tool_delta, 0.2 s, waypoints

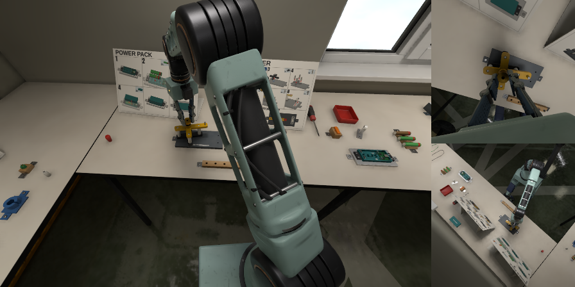R -116 502 560, 0 100 0, 85 1 53, 26. Base. Camera 1427, 0 76 65, 100 0 0

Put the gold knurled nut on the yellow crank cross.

R500500499500500500514 B500500500
